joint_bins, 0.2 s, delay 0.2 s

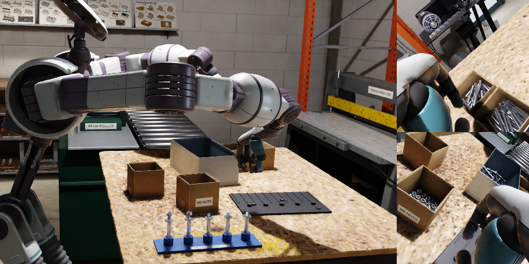R joints 125 41 -111 92 136 -72 -80, 665 -126 140, -1 -6 -100, -48 87 -5, 8, tips 24 38 133, 26 79 135, 9 54 93. L joints 128 84 -98 122 73 -68 41, 617 422 223, 0 0 -100, -100 0 0, 8, tips 24 -38 133, 26 -79 136, 9 -54 93. Torso joints 497. Base. Camera 481 -1726 615, 1 98 -21, 100 0 4

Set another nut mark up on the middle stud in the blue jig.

117 116 128 114 127 125 109 18 128 128 128 128 128 128 128 128 128 127 128 127 129 127 128 129 16 128 128 128 128 128 128 128 128 128 129 128 128 128
